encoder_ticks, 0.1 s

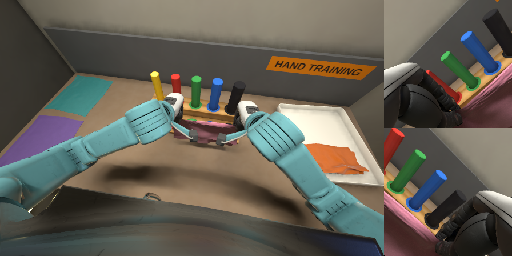R joints 30 20 -48 138 -5 -107 49, 406 -97 1014, 20 0 -98, 98 1 20, 0, tips 14 37 123, 21 49 125, 4 51 124. L joints 37 25 -55 138 0 -108 59, 407 99 1014, 21 0 -98, -98 0 -21, 0, tips 15 -36 125, 21 -49 125, 5 -47 126. Torso joints 370. Base. Head 9 57. Camera 117 10 1412, 53 8 -84, 15 -99 0
2389,2275,1498,3615,1990,827,2611,0,14,37,123,21,49,125,4,51,124,2467,2338,1422,3616,2048,823,2719,0,15,-36,125,21,-49,125,5,-47,126,370,0,0,2048,2145,2700

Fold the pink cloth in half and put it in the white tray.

2389,2274,1498,3613,1990,827,2610,0,16,43,122,20,43,122,4,51,124,2467,2339,1423,3615,2050,825,2719,0,16,-49,121,20,-43,123,5,-43,124,370,-3,-65,2049,2144,2701
